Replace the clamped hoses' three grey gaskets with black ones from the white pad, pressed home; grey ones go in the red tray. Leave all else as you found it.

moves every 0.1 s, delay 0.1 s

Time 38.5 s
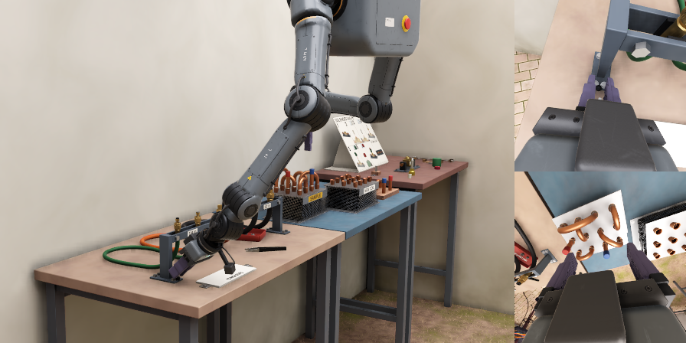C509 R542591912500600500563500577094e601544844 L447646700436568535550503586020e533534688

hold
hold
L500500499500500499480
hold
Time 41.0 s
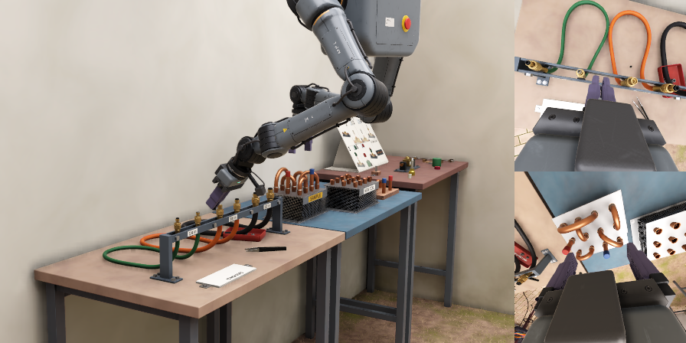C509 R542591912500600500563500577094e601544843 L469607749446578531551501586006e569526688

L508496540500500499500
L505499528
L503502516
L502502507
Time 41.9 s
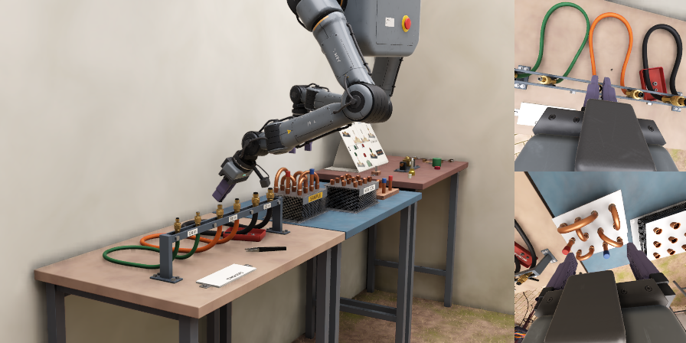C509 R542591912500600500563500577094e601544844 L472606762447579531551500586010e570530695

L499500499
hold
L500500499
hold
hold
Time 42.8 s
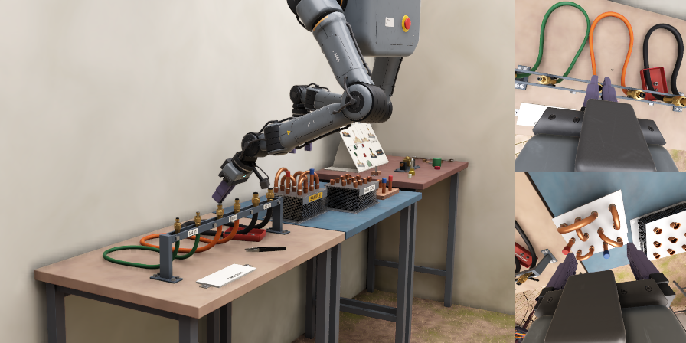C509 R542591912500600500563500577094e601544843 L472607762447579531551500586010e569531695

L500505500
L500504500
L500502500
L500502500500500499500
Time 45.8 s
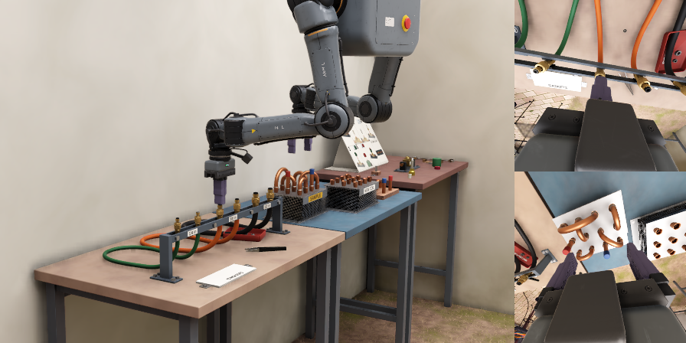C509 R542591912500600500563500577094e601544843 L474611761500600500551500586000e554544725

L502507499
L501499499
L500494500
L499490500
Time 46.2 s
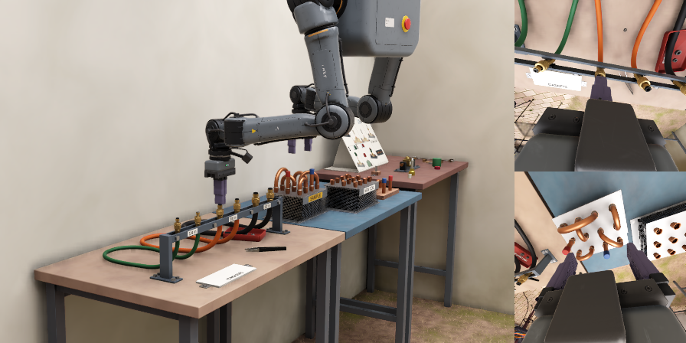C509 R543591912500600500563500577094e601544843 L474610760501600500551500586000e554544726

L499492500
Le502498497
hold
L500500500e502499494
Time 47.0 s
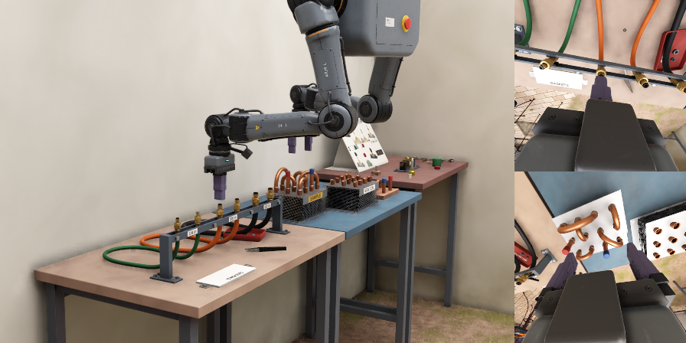C509 R543591912500600500563500577094e601544844 L474606760500600500551500586000e556544725

L484482475500506500500e498501511
L478490465499508500500e493502516
L477500462499511500500e488503516
L478509465500513500500e485503511
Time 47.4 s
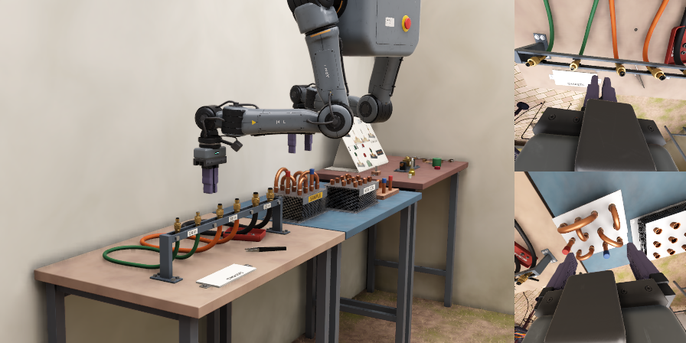C509 R542591912500600500563500577094e601544843 L465601745500600500562500579010e554545733

L483516472500511500500
L489518481500508500500
L494515490
L497510496499502501500
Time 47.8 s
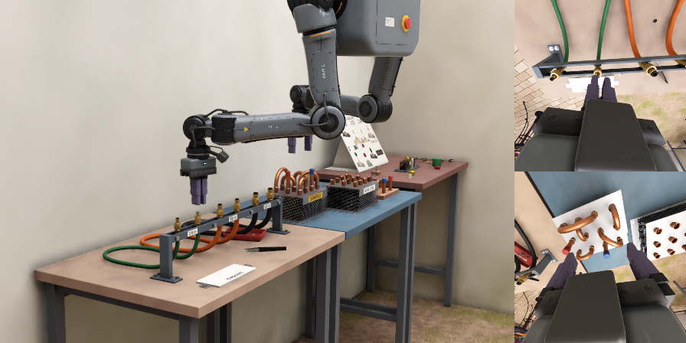C509 R542591912500600500563500577094e601544843 L460607737501600501571499570010e549545734

L499505498
hold
hold
hold
hold
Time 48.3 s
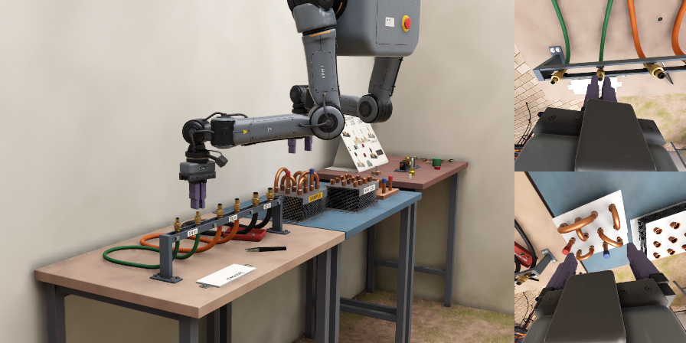C509 R542591912500600500563500577094e601544843 L459609736500600500572500570010e549545732

L500503501
L500506501
L500508500
L500508500
hold
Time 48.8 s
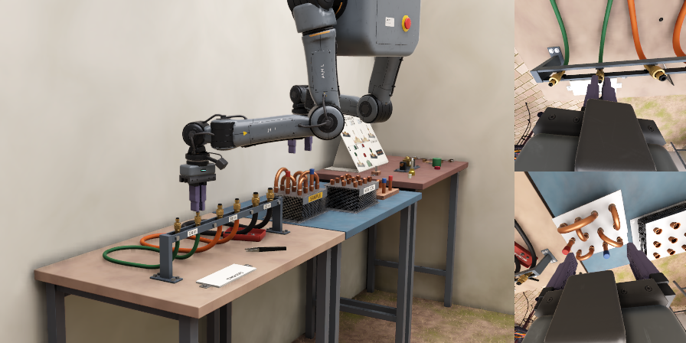C509 R542591912500600500563500577094e601544844 L459611736500600500572500570010e549545731

L500501500501499500500
L500501500501499500490
L500501500500500500500
hold
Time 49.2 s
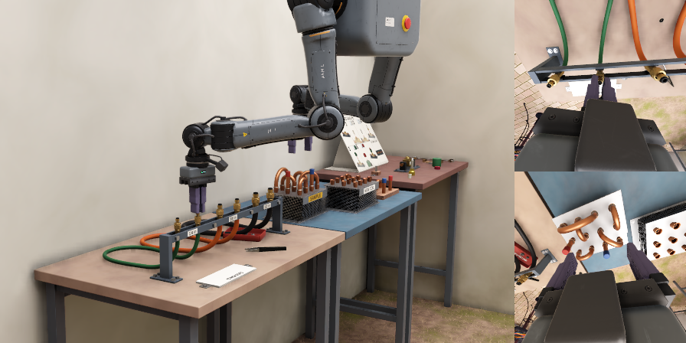C509 R542591912500600500563500577094e601544844 L459612736500600500571500570010e548545732

hold
hold
hold
hold
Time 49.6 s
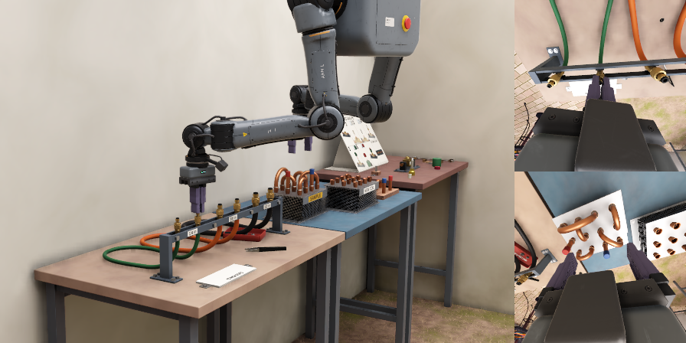C509 R542591912500600500563500577094e601544843 L459612736500600500571500570006e548545732

hold
L499497500
L498492500
L497486500
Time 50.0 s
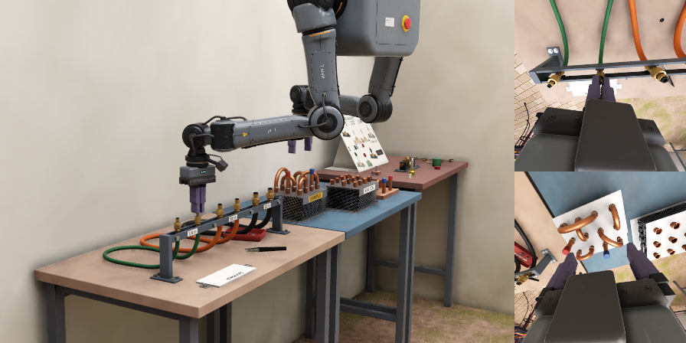C509 R543591912500600500563500577094e601544843 L459612736500600500571500570006e548546732

L496479502
L500479510500501499500
L504480519500503499500
L508487532500507500500
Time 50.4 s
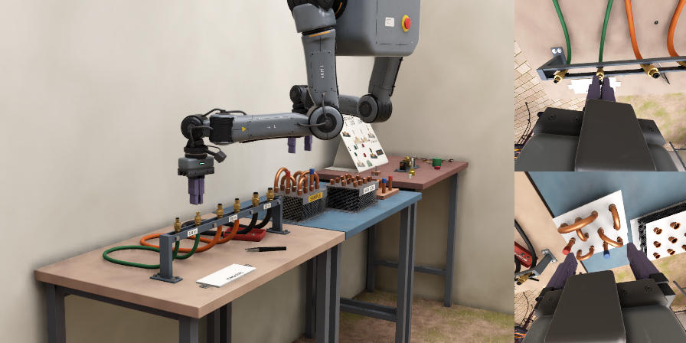C509 R542591912500600500563500577094e601544843 L459604738500600500572500570006e548545734

L511497542500510500500
L513509545500513500500
L512518544501516500500
L512524542501517500500
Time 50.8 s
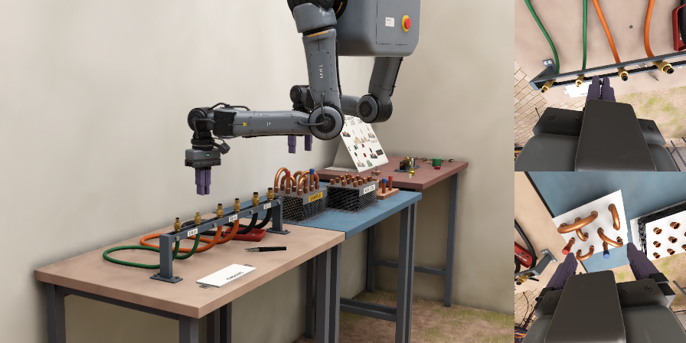C509 R543591912500600500563500577094e601544843 L463603755500600499581500559006e549545731

L512526542500516500500
L513526542500516500500
L513525542501516500500
L514524542501515500500
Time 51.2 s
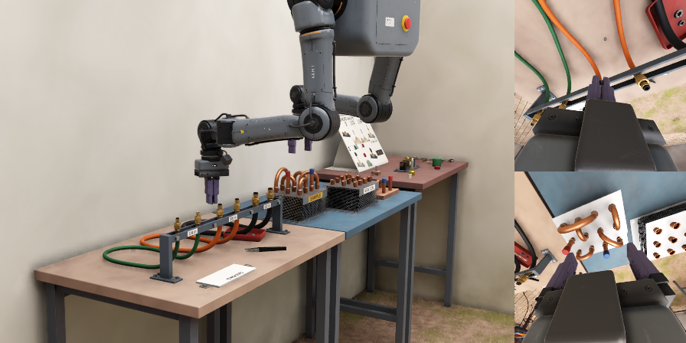C509 R542591912500600500563500577094e601544844 L468614773500600499593500536006e543546726

L514524541501515500500
L514524541501516500500
L515524541501516500500
L516523542500515500500
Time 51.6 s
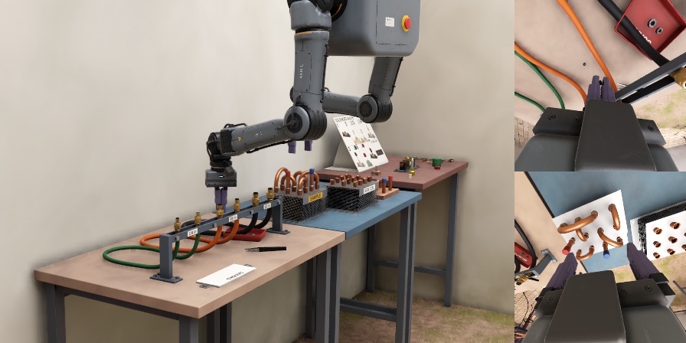C509 R542591912500600500563500577094e601544844 L474625792500600500599500513006e533546728

L516523542500515500500
L515523541501514500500
L515522540501514499500
L514519536500513500500
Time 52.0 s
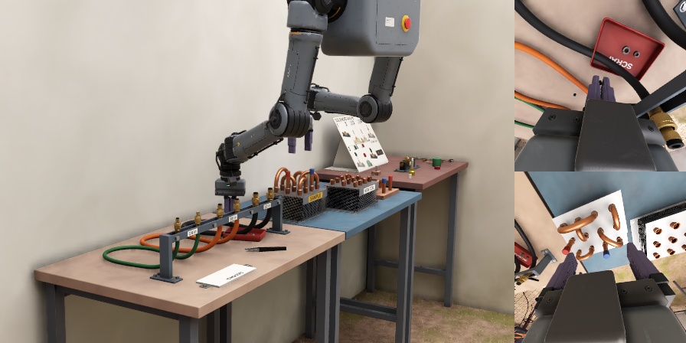C509 R542591912500600500563500577094e601544844 L480635810500600500600500490006e523545739

L512516531500510500500
L509512520500507500500
L505507511501504500500
L502504504
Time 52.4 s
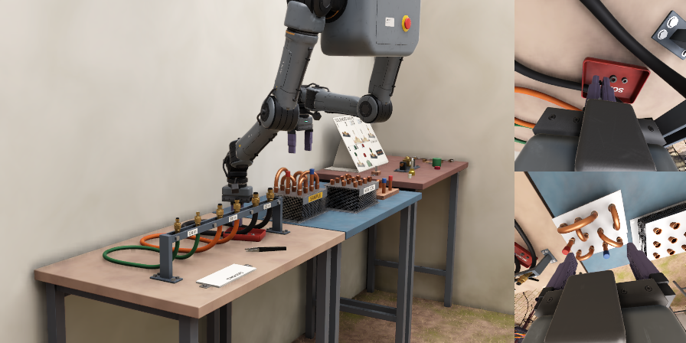C509 R542591913500600500563500577094e601544844 L485643824500600500597500475006e517542753

L500501501500500500500
hold
hold
L500509499
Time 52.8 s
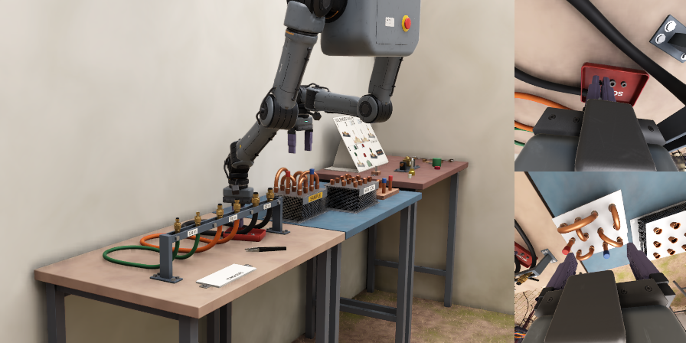C509 R542591912500600500563500577094e601544843 L486644825500600500596500473006e517541755

L500517499
L500514500
L501508500500501500510
L500503500500500500506
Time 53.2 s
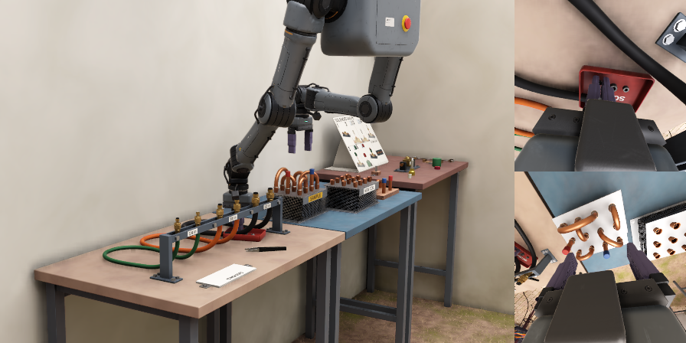C509 R542591912500600500563500577094e601544844 L486649825500600500596500473006e515539759

hold
L500500500500500500500
hold
hold
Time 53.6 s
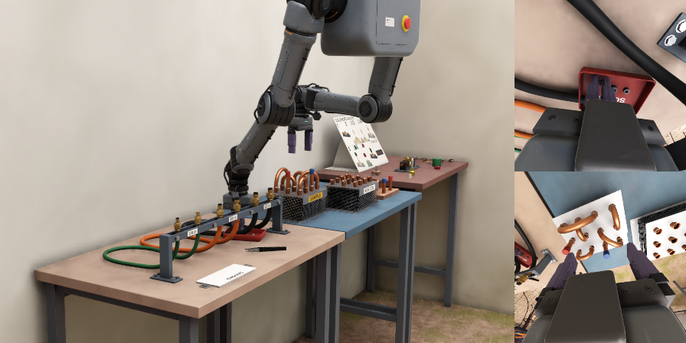C509 R542591912500600500563500577094e601544843 L486649825500600500596500473012e515539759

hold
hold
L500493500
L499486498500500500503
L494480490
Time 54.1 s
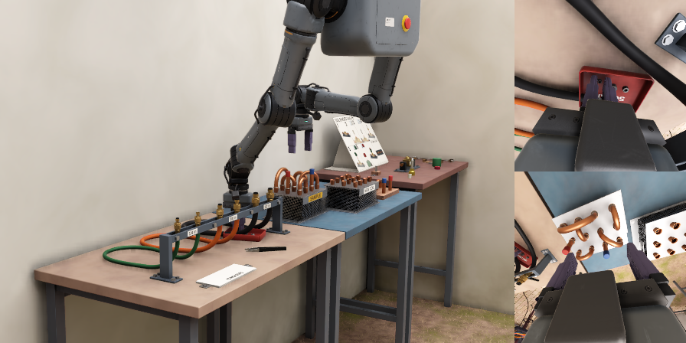C509 R542591912500600500563500577094e601544843 L486647825500600500596500473012e515540758

L488476480
L480479467
L476485459
L474493456
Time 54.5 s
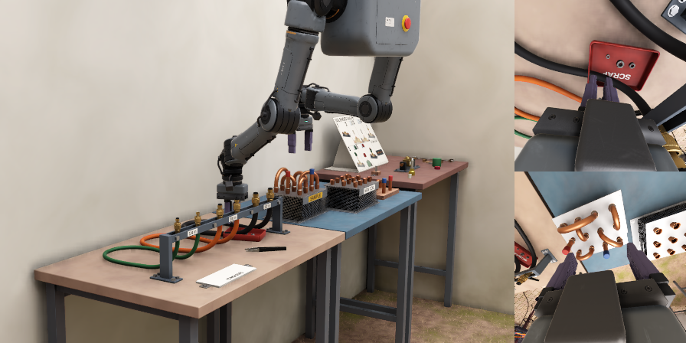C509 R543591912500600500563500577094e601544843 L480638814500600500596500473015e518543745

L474499457
L474505458
L475511458
L479516463
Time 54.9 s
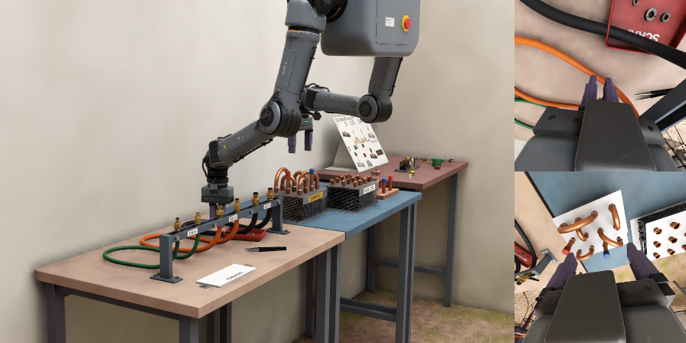C509 R542591912500600500563500577094e601544843 L467639792500600500596500473015e516544730

L483519471
L490517484
L496513493
L499507498
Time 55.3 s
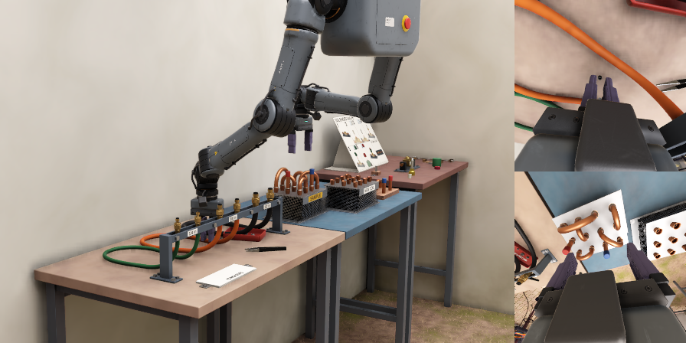C509 R542591912500600500563500577094e601544843 L463646784500600500596500473015e513543728

hold
L500500500
hold
hold
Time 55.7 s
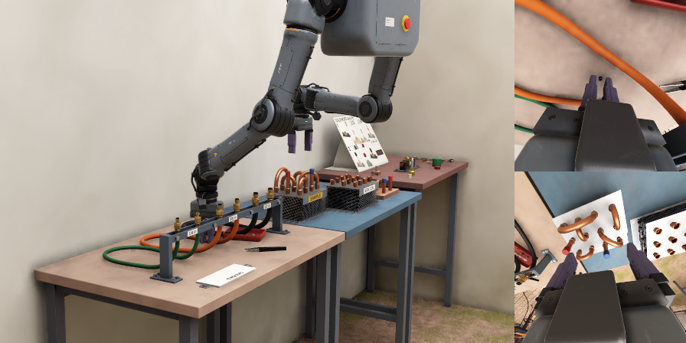C509 R543591912500600500563500577094e601544843 L463647784500600500596500473015e512543729

hold
L500503500
L499507500
L499509500
L500508500
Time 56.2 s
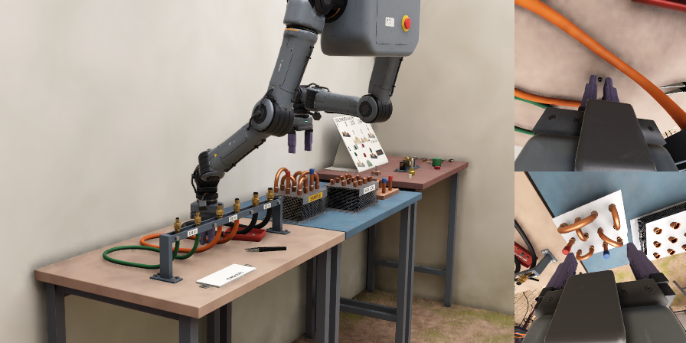C509 R543591912500600500563500577094e601544843 L463649783500600500596500473015e512543730

hold
L500501500
L500500500500500500484
hold
hold
